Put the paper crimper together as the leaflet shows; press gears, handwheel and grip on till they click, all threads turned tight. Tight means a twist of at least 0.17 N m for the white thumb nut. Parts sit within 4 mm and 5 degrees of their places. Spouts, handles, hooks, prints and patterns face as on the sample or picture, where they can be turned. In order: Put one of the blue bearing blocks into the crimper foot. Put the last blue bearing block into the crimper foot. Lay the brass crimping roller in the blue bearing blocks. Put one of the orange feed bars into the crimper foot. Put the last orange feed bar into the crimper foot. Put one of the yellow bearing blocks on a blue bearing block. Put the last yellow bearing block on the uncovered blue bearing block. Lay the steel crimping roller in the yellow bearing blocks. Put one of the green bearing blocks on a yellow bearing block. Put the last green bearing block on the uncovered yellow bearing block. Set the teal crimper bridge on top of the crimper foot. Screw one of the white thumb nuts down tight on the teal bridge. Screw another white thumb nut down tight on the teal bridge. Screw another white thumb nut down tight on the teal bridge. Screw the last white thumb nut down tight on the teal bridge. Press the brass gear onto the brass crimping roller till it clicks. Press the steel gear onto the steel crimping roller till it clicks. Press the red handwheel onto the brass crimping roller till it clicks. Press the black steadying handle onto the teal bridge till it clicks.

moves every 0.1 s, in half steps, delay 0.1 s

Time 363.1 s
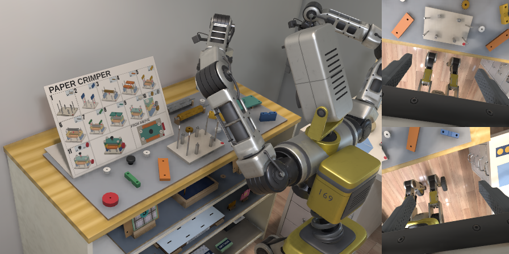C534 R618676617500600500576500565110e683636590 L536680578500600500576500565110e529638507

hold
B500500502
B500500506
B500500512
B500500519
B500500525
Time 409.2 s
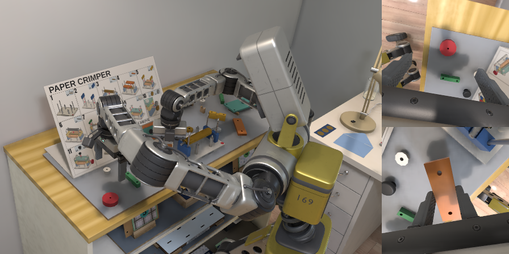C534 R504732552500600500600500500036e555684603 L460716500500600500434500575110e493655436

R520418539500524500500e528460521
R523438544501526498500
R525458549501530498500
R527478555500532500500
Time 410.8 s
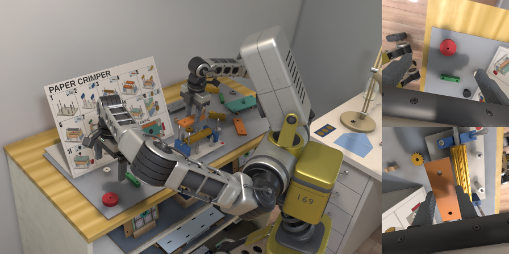C534 R524727591500600500569500427036e588684622 L460716500500600500433500575110e493655436

R500504500
hold
R500500500
R500502500
R500510500
R500518500
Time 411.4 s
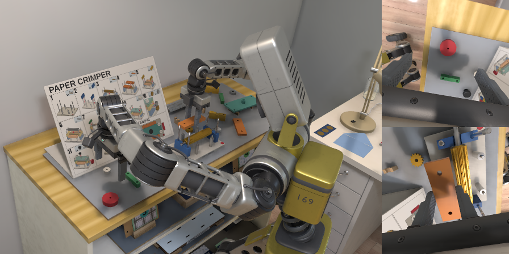C534 R524728591500600500569500428036e588684622 L460716500500600500434500575110e493655436

R500526500e502504501
R498530499e502504501
R498526499
R500522500
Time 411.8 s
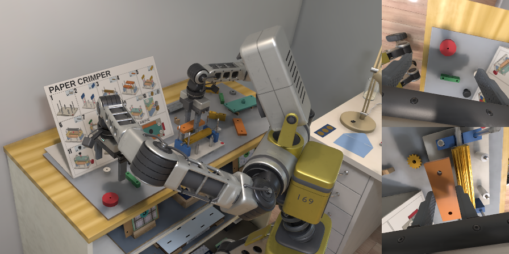C534 R524734591500600500569500428036e589686622 L460716500500600500434500575110e493655436

R500516500
R500514500
R500508500
hold
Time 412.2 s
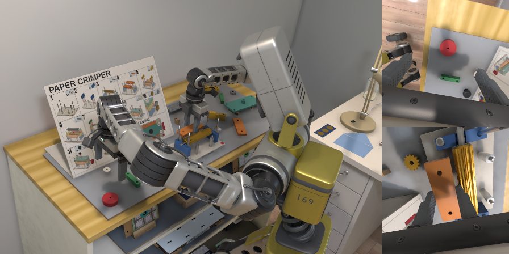C534 R524737591500600500569500428036e589687622 L460716500500600500434500575110e493655436

hold
R500500500500500500510
R500500500500500500505
hold
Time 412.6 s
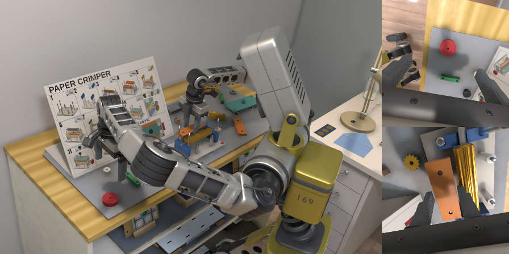C534 R523737592500600500569500428042e589687622 L460716500500600500434500575110e493655436

hold
hold
hold
R502490501
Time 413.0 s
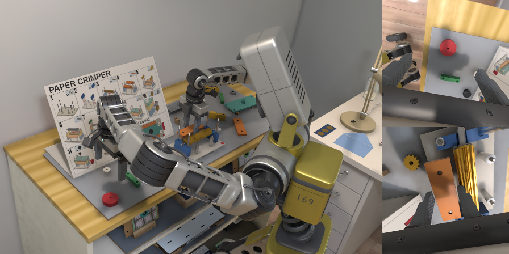C534 R524737591500600500569500428041e589687622 L460716500500600500434500575110e493655436

R505478504500498500500
R517458511500492500500
R531444520500484500513
R545438528500476500500
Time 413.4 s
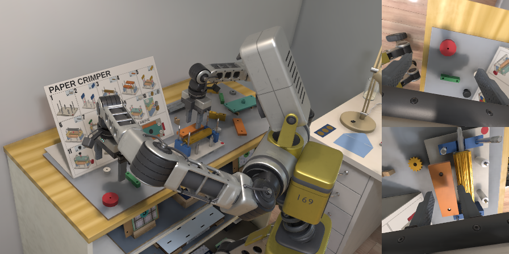C534 R527729594500600500574500432047e593684623 L460716500500600500434500575110e493655436

R555442534500472500500
R560458538500472500500
R560476538500470500500
R560496538500470500500
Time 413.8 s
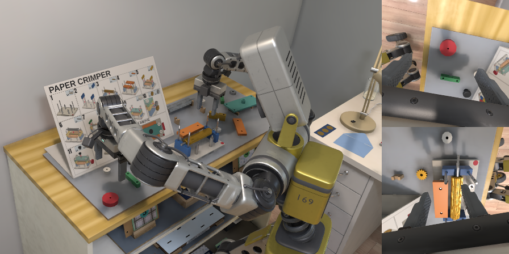C534 R540719602499600500586501450054e606683624 L460716500500600500434500575110e493655436

R562508537500470500500
R565522541501468498500
R569532542501466498500
R571540543500464500500
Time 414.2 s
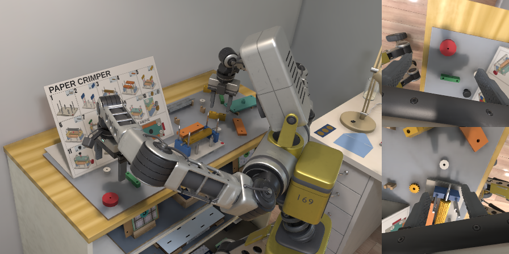C534 R556725612500600500597500475054e623687623 L460716500500600500433500575110e493655436

R570542545500464500500
R570544545501464498500
R569544542501464498500
R561542536500470500500
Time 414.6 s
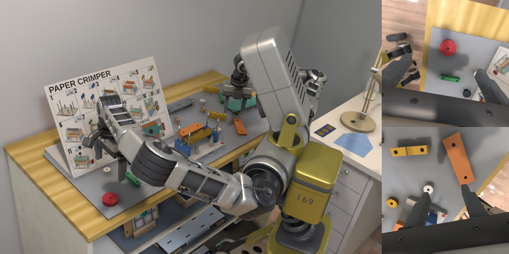C534 R570733620500600500600500499054e641689617 L460716500500600500433500575110e493655436

R547538528500476500500
R529530519500486500500
R514522508500494500500e510506496
R503510503e504506500
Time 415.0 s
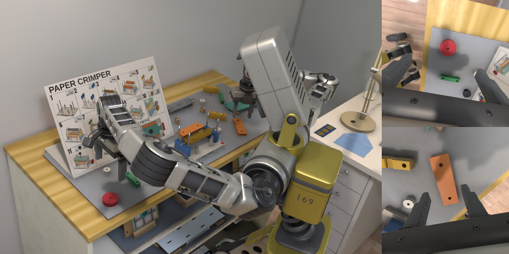C534 R577740624500600500599500511054e648690613 L460716500500600500433500575110e493655436

Re499502502
hold
hold
R500514500
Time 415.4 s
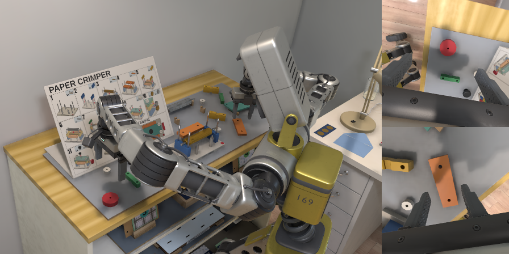C534 R577741625499600500599501511054e648690613 L460716500500600500434500575110e493655436

R500528500
R500538500
R498542499500498500500
R499536497
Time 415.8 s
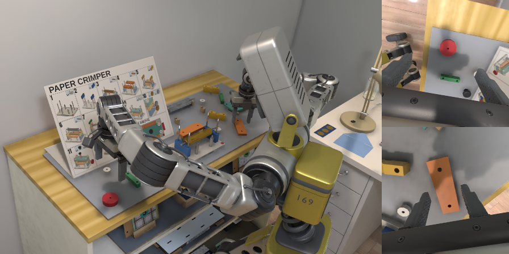C534 R577748624500600500599500511054e648690613 L460716500500600500434500575110e493655436

R500522500
R500510500
R500504500
hold
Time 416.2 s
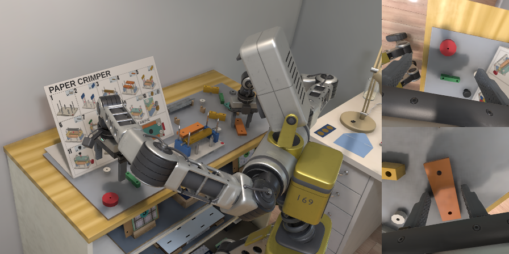C534 R577751624500600500599500512054e648690613 L460716500500600500434500575110e493655436

R500500500500500500460
R500498500500500500460
R500498500500500500460
R500500500500500500490
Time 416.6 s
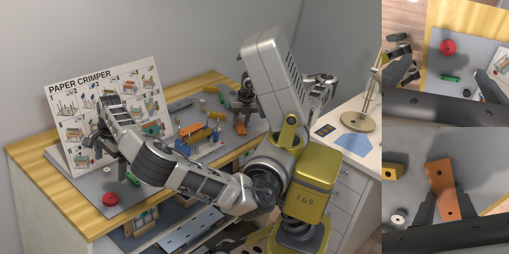C534 R577751624500600500599500512036e648690613 L460716500500600500434500575110e493655436

R500500500500500500490
R500500500500500500490
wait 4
R500488500
R497474497500502500500
R490456487500508500500
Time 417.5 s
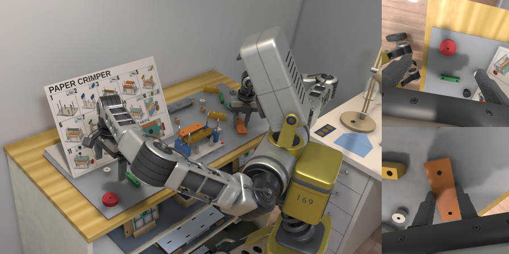C534 R576747624500600500599500510036e648690613 L460716500500600500434500575110e493655436

R480440476500514500500
R468428463500520500500
R458424450500526500500
R453424446498530499500
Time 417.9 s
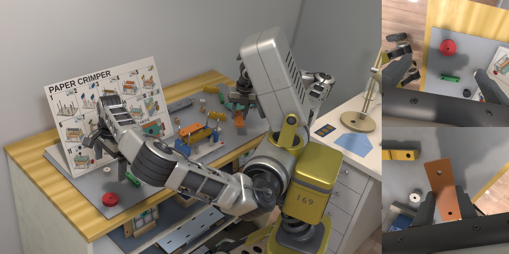C534 R570734616499600500600501496036e642689616 L460716500500600500433500575110e493655436

R453426446498532499500
R453434446500532500500e432484523
R455448446500532500500e431478521
R455468446498530499500e437478517
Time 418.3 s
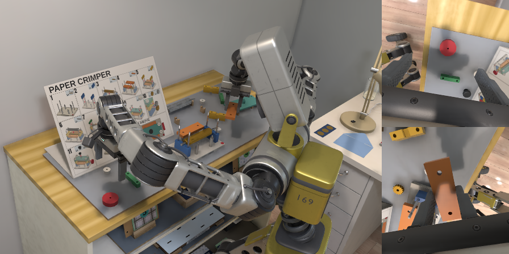C534 R559718603500600500595500470036e627686622 L460716500500600500434500575110e493655436

R455488446498530499500
R456496449500530500500
R456500449500530500500
R457500447499530502500
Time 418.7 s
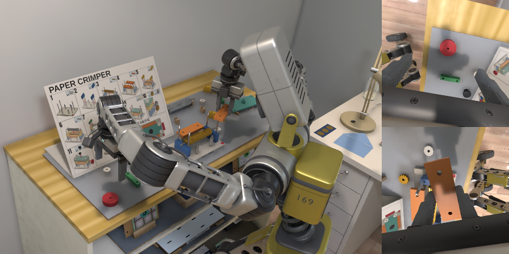C534 R550718593500600500588500452036e612682624 L460716500500600500434500575110e493655436

R457502447499530502500
R456504449500530500500
R457508452500528500500
R465526459500524500500
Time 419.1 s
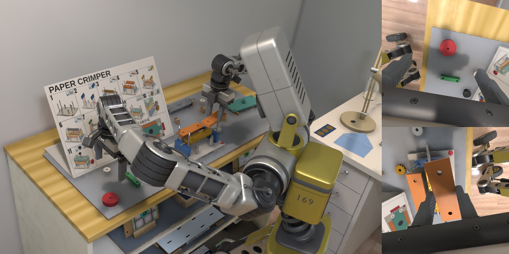C534 R541719582500600500575500434036e597680623 L460716500500600500434500575110e493655436

R476542470499518502500
R485542483499510502500
R494532493
R499518497
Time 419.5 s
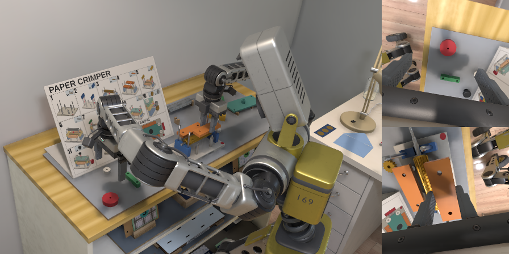C534 R537727577500600500569500428036e592683623 L460716500500600500434500575110e493655436

hold
hold
hold
R500508500
R500520500
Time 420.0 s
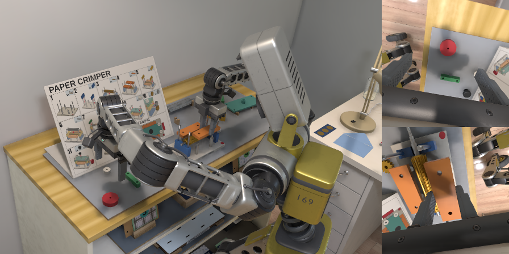C534 R537728577499600500569500428036e592683623 L460716500500600500434500575110e493655436

R500528500e504504502
R500530500
R498526499
R498522499
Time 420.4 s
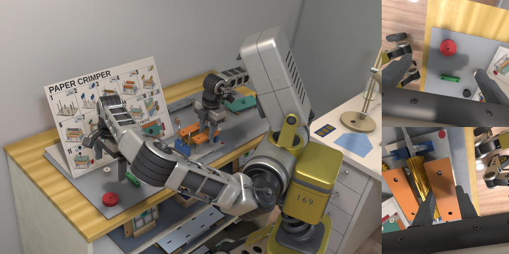C534 R537734577500600500569500428036e593685623 L460716500500600500433500575110e493655436

R500518500
R500514500
R500508500497500501500
hold
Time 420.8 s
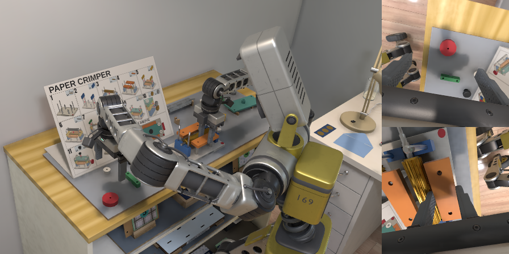C534 R537737577499600500569500428036e593686623 L460716500500600500433500575110e493655436

hold
R500502500500500500510
R500500500500500500505
hold
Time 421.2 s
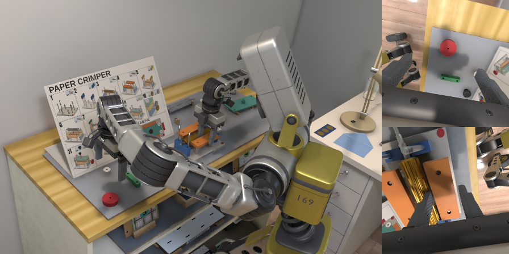C534 R537737577499600499569500428041e593686623 L460716500500600500433500575110e493655436

hold
hold
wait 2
R501488503 L495500496500496500500
R501474507500498500500 L487500490500490500500
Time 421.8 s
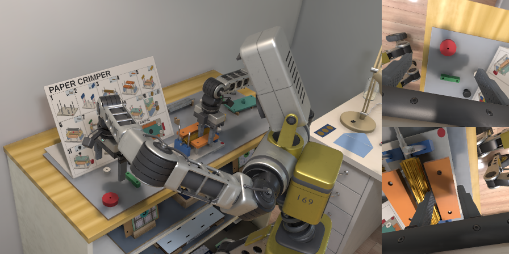C534 R537737577499600499569500428041e594686623 L460716500500600500433500575110e493655436

R505456524500494500500 L477500484500480500500
R512442544500488500540 L468500478500472500500
R517438562500484500540 L465500474500468500500
R520444571500480500532 L463500474500466500500e492518492
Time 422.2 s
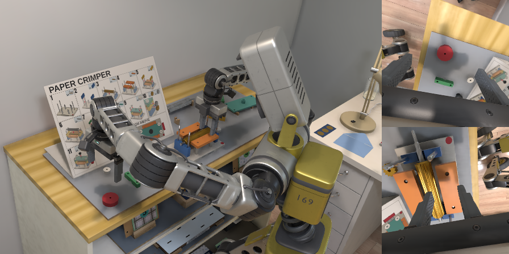C534 R539726584499600499574500432071e600683624 L454716496500600500422500562110e493656435

R520462576500480500500 L462500473500464500500e492518494
R521482578503480499500 L460500472500464500500
R521504583503478499500 L462500473500466500500
R523522585501476498500 L462500473500466500500
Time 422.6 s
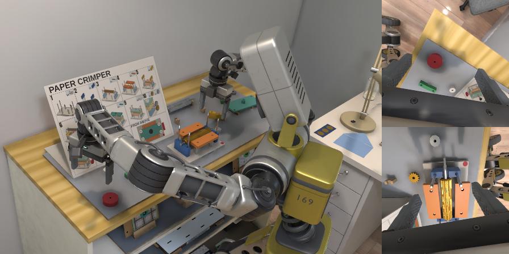C534 R544720603499600499584500446088e611684624 L445716490500600501407500536110e492659434

R525536591501476498500 L463500474497466501500
R526546593502474501500 L467500475497470501500e493518501
R526550593502474501500 L475500483500478500500
R525550591502476501500 L483500489500486500500
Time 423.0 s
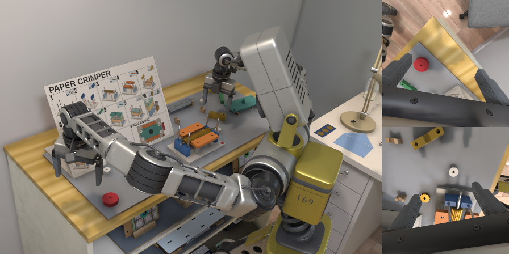C534 R550729623500600499593500463088e621688623 L438716484500600500401500515110e490662435

R522548581501478498500 L493498495500494500500
R520546567501482498500 L499500497
R511536541502488501500
R505524519502494501500
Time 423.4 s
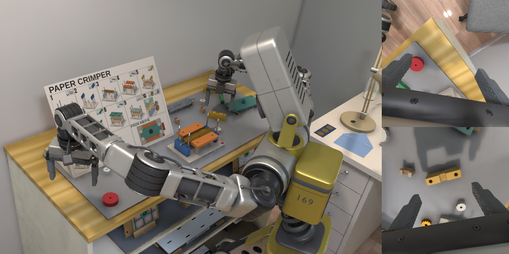C534 R554738637500600499597500475088e624690623 L437715484500600500401500512110e490662435

hold
R499502502
hold
hold
R499512497
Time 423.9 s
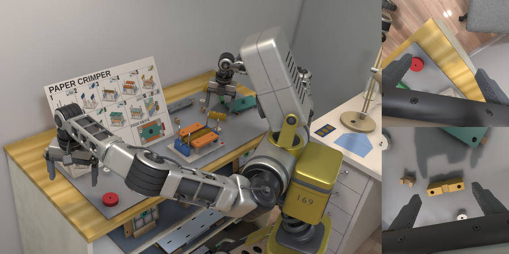C534 R554740639500600500597500476088e624690623 L437715484500600500401500512110e490662435

R499524497
R501530498500498500500
R500530500
R500524500
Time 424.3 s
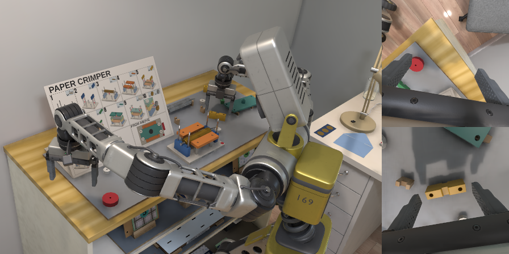C534 R554746638500600500597500477088e624691623 L437715484500600500401500512110e490662435

R500518500e499496502
hold
R500502500
hold
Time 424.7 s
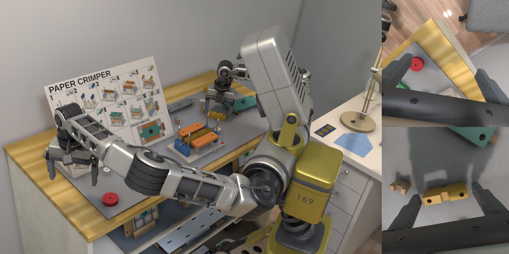C534 R554749638500600500597500477088e624691623 L437715484500600500401500512110e490661435

R500500500500500500460
R500500500500500500460
R500500500500500500460
R500500500500500500490
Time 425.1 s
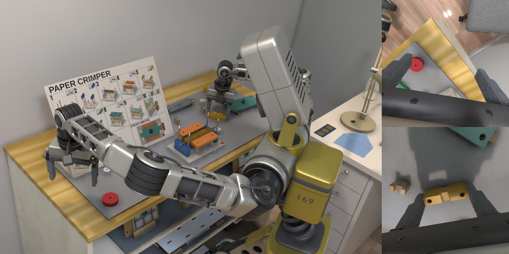C534 R554749638500600500597500477071e624691623 L437715484500600500401500512110e490661435

R500500500500500500490
R500500500500500500490
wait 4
R500490500
R497476497
R491456485500504500500
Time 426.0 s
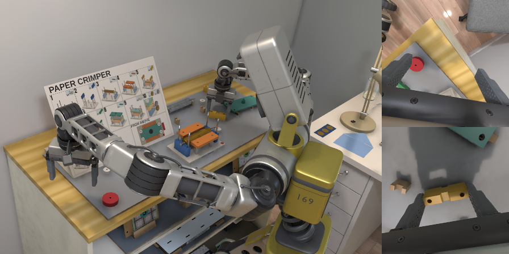C534 R554746638500600500597500477071e624690623 L437715484500600500401500512110e490661435

R483442469500508500500
R473434452500512500500
R466434438500516500500
R462432432498516499500
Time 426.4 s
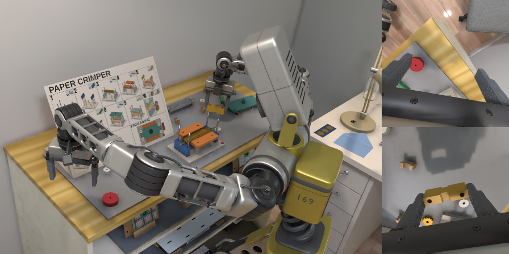C534 R547731626500600500594500467071e620688624 L437715484500600500401500512110e490661435

R460432429498516499500e455478505
R461436427500518500500e449470502
R459440426500518500500
R456454423499520502500
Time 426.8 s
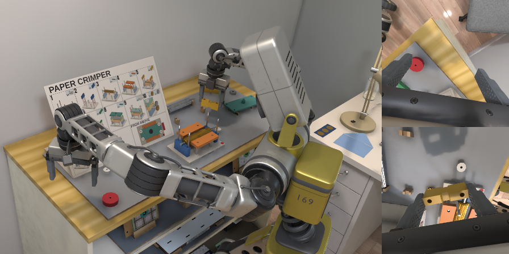C534 R538717610500600500589500455071e608683624 L437715484500600500401500512110e490662435

R454470418497522501500
R452482413498522499500
R449488409500522500500
R449492409500522500500
